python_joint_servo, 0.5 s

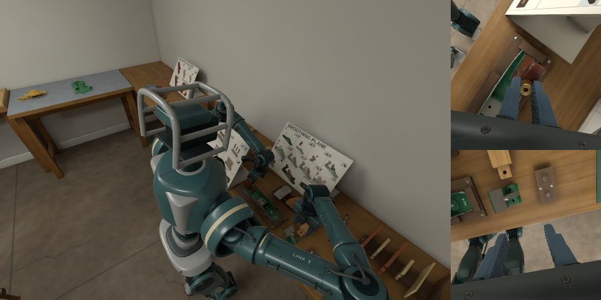R joints 113 68 -115 128 -85 82 -123, 350 -268 1043, -1 0 -100, 0 -100 0, 50. L joints 99 16 -113 104 -87 87 -161, 389 85 977, -1 31 -95, 92 37 11, 16. Torso joints 470. Base. Camera -153 -482 1826, 42 64 -65, 84 -55 0
right.servo_j([1.978, 1.182, -2.009, 2.228, -1.477, 1.434, -2.141])
right.gripper.move(0.050)
left.servo_j([1.728, 0.278, -1.971, 1.817, -1.515, 1.510, -2.814])
left.gripper.move(0.016)
torso.move(0.470)
base.move(0.000, 0.000, 0.000)

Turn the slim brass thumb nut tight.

left.servo_j([1.727, 0.278, -1.969, 1.814, -1.512, 1.512, -2.832])
left.gripper.move(0.031)
